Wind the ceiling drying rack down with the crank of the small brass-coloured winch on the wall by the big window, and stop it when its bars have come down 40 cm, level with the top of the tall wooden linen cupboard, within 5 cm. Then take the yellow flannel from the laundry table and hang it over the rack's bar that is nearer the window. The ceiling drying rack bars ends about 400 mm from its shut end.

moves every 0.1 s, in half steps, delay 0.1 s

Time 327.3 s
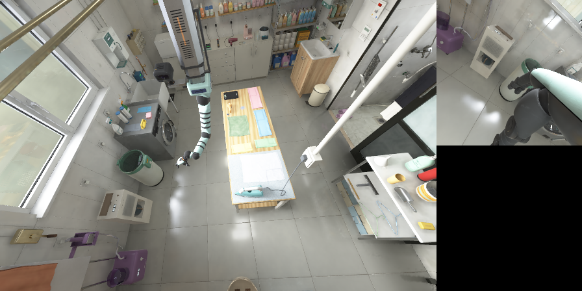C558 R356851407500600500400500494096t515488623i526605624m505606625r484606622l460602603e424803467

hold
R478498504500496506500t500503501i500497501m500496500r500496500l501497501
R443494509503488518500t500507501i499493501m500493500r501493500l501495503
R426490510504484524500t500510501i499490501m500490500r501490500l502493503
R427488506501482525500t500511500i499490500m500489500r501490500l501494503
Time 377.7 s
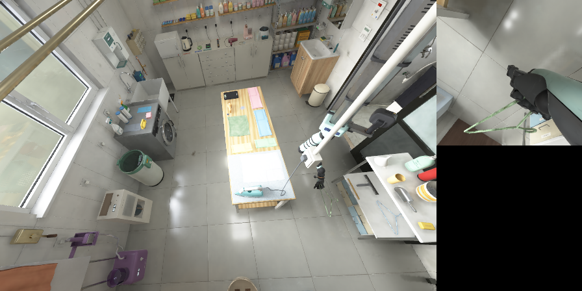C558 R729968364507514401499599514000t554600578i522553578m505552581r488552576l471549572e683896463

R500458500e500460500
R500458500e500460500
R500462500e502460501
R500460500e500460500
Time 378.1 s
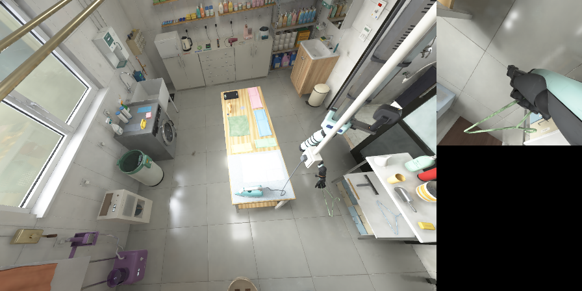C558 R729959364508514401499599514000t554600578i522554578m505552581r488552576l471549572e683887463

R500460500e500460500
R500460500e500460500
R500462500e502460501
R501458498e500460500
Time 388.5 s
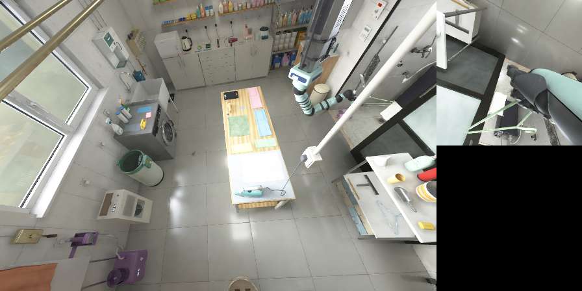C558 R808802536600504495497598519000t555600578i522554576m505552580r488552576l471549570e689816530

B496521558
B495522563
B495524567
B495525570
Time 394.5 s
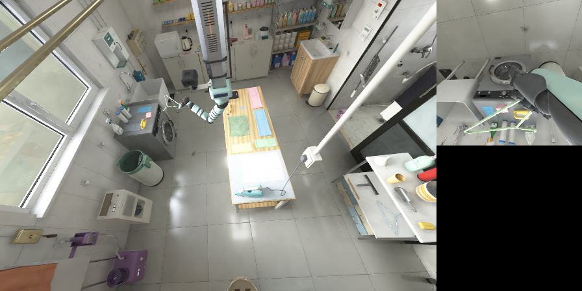C558 R330803595422504562492598483000t554600578i522554576m505552580r488552576l471549570e430816530

Rt501500500
hold
hold
R477492473500494500500
R453484445500488500500
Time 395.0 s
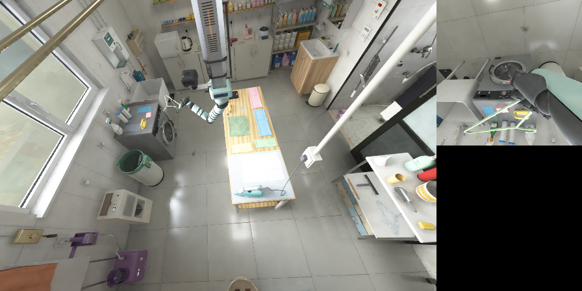C558 R328802592421504561492598483000t555600578i522554576m505552580r488552576l471549570e429815529

R445480432501486502500
R449484431501486502500
R452484428499486502500
R452480428499484502500
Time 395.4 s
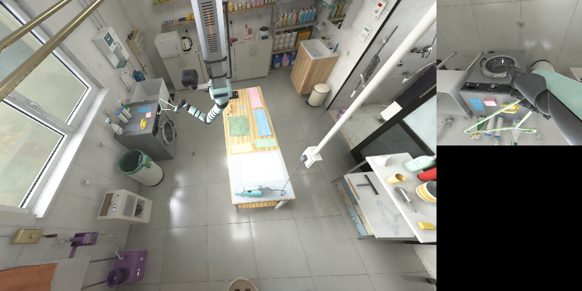C558 R316798577415503552492598483000t555600578i522554576m505552580r488552576l471549570e423813525

R456480427500484500500
R457482425502486501500
R458482421501486502500
R461482418499486502500
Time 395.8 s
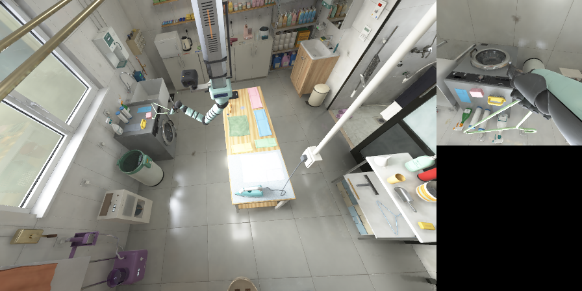C558 R306794560409502542494598482000t555600578i522554576m505552580r488552576l471549570e417810521

R464480421499486502500
R465480417499484502500
R470480416500484500500
R470480416502486501500
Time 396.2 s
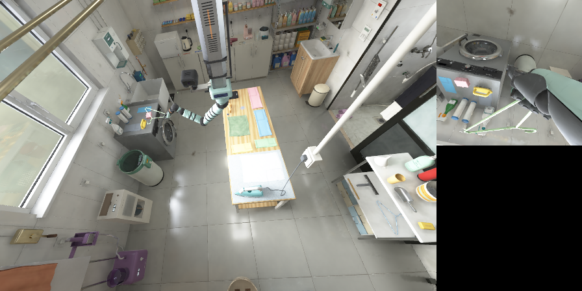C558 R298789542405501532495598482000t555600578i522554576m505552580r488552576l471549570e413807516

R473480413501486502500
R475480412499484502500
R479480415499486502500
R481480413499486502500
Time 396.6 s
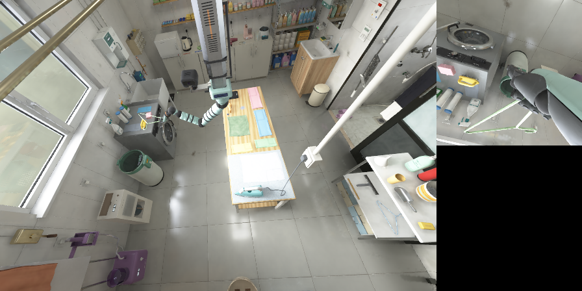C558 R292785523402499521495598481000t555600578i522554576m505552580r488552576l471549570e408805509

R483478408499484502500
R486478411499484502500
R489480407500486500500
R491480406500486500500
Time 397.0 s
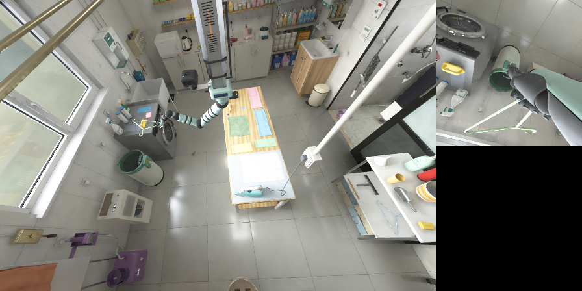C558 R288780503400499510497598481000t555600578i522554576m505552580r488552576l471549570e405801503

R493478407499486502500
R497478410499486502500
R499480408499486502500
R503480409499486502500
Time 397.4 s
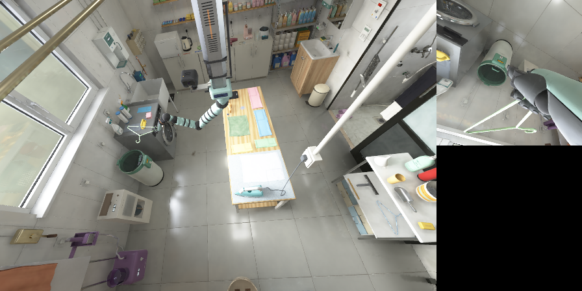C558 R287775482400498499498598480000t555600578i522554576m505552580r488552576l471549570e403798494

R506478408499484502500
R508478407499484502500
R510478405499486502500
R513478404499486502500
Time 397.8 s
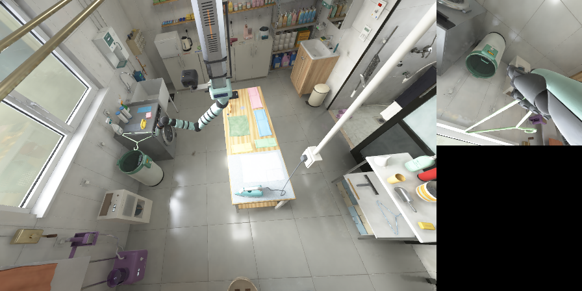C558 R289770461401496488499598479000t555600578i522554576m505552580r488552576l471549570e401795487

R516478407499486502500
R520476410499486502500
R522476409499484502500
R524478407500484500500
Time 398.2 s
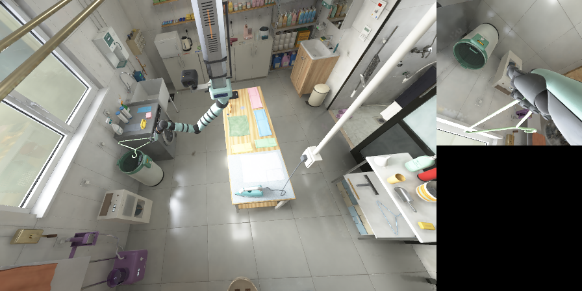C558 R292765440403495477500598479000t555600578i522554576m505552580r488552576l471549570e401791478

R528478408500486500500e507484452
R530478409499486502500e512486449
R534478410499484502500
R533476420499486502500
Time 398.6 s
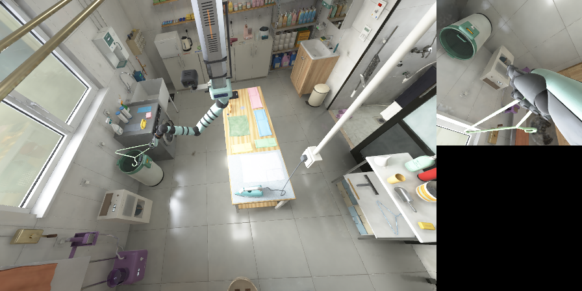C558 R299760420406494466501598479000t555600578i522554576m505552580r488552576l471549570e403788469

R523488448
hold
hold
hold
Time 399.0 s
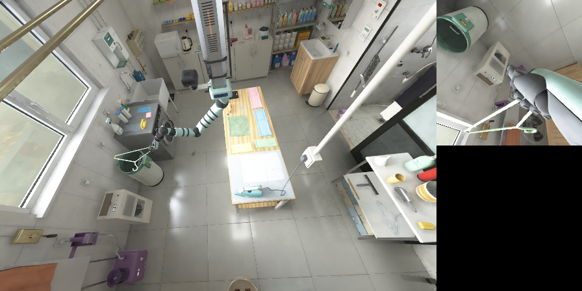C558 R302758413407494463502598479000t555600578i522554576m505552580r488552576l471549570e403787466

hold
B502503500
B506508500
R499498498 B511513500
B516518499
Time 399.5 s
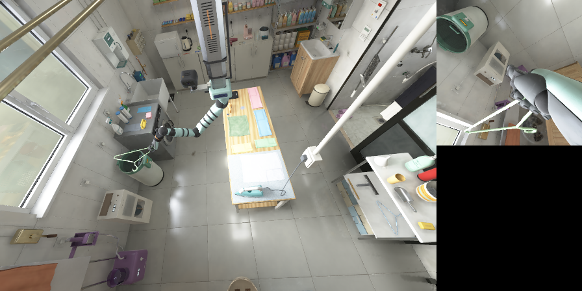C558 R300758411407494463502598479000t555600578i522554576m505552580r488552576l471549570e401787462

B520524499
B524529499
B527534500
B531537500
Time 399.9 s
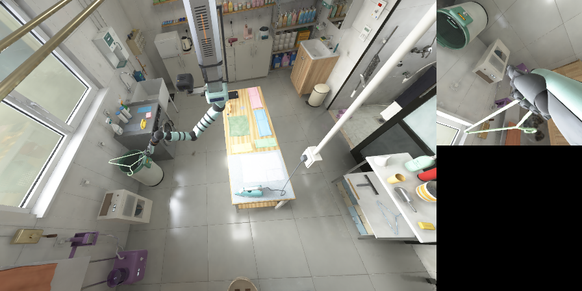C558 R291758399407494463502598479000t555600578i522554576m505552580r488552576l471549570e392787449

B534541499
B537545499
B539548499
B541550499
